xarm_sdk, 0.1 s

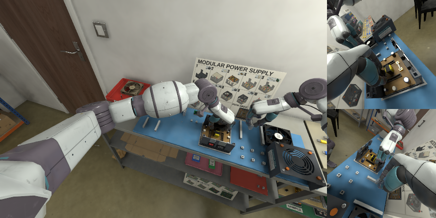R 644 -304 953, 0 1 -100, 8 100 1, 0, tips 22 45 153, 24 75 154, 9 56 78. L 612 -151 905, 7 -1 -100, 3 100 -1, 19, tips 21 -31 154, 22 -86 155, 9 -53 92. Base. Head 14 48. Camera 141 19 1517, 64 16 -75, 25 -97 0
right.set_servo_cartesian([644.1, -304.4, 953.5, 179.6, -0.2, 175.4])
right.set_gripper_position(0)
right.move_thumb(22.1, 45.2, 153.2)
right.move_index(23.8, 74.8, 154.5)
right.move_middle(8.9, 55.9, 78.2)
left.set_servo_cartesian([612.1, -151.0, 905.1, -179.5, 4.1, 178.6])
left.set_gripper_position(132)
left.move_thumb(21.0, -30.6, 153.5)
left.move_index(22.4, -85.6, 155.1)
left.move_middle(8.9, -53.4, 91.5)
base.move(0.0, 0.0, 0.0)
head.move(14.3, 48.3)

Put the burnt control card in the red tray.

right.set_servo_cartesian([643.9, -304.5, 953.8, 179.6, -0.2, 175.4])
right.move_thumb(22.5, 52.9, 151.0)
right.move_index(24.9, 66.2, 152.1)
right.move_middle(8.9, 56.0, 78.2)
left.set_servo_cartesian([614.0, -150.6, 905.1, -179.5, 4.1, 178.6])
left.set_gripper_position(120)
left.move_thumb(21.0, -32.6, 153.5)
left.move_index(22.4, -82.6, 155.1)
left.move_middle(8.1, -54.6, 92.3)
base.move(0.0, -0.1, 0.0)
